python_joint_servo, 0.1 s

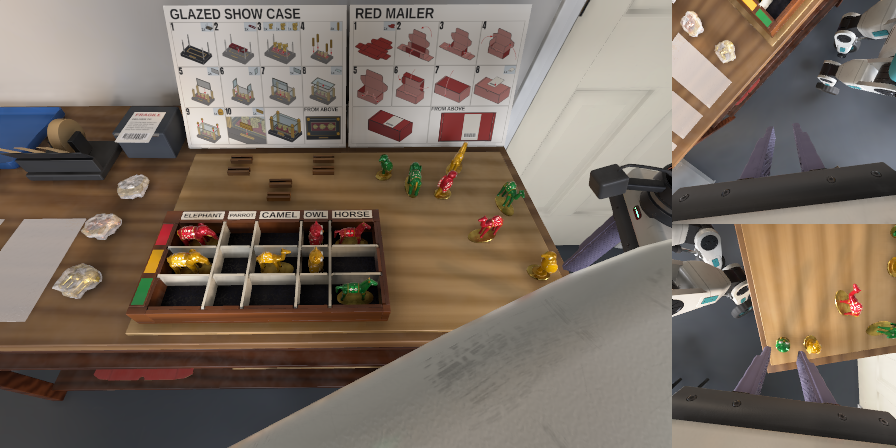R joints 66 126 -83 140 -91 71 -31, 181 -447 97, 0 0 -100, 73 -68 0, 46. L joints 85 83 -61 122 103 -111 159, 328 382 241, 0 0 -100, -88 -48 0, 32. Torso joints 338. Base. Head -25 53. Camera 137 -31 519, 55 -26 -79, -42 -91 0
right.servo_j([1.147, 2.191, -1.444, 2.448, -1.585, 1.240, -0.547])
right.gripper.move(0.046)
left.servo_j([1.486, 1.454, -1.059, 2.122, 1.795, -1.938, 2.772])
left.gripper.move(0.032)
torso.move(0.338)
base.move(0.000, 0.000, 0.000)
head.move(-0.438, 0.919)

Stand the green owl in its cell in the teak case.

right.servo_j([1.144, 2.187, -1.449, 2.448, -1.593, 1.236, -0.541])
head.move(-0.435, 0.919)
